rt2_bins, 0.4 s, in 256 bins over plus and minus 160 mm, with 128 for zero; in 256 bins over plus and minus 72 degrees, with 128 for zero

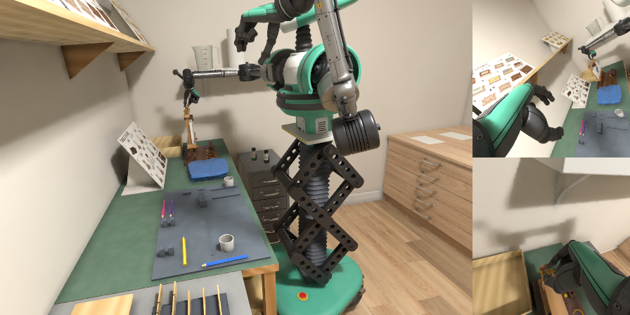R 479 -670 1073, 41 -26 -87, -65 -76 -8, 6, tips 15 32 124, 15 61 125, 6 44 75, -10 40 66, -21 39 60. L 301 303 1325, 30 -40 -87, -51 70 -50, 57, tips 15 -11 124, 23 -83 126, 6 -82 126, -10 -40 66, -21 -39 59. Base. Camera 488 1039 1315, -16 -93 -34, -98 19 -8

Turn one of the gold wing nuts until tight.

0 130 127 134 147 153 209 241 128 128 128 128 128 128 128 128 128 128 128 128 128 128 128 128 128 128 128 128 128 104 128 128 128 128 128 128 128 128 128 128 128 128 128 128 128 128 128 128
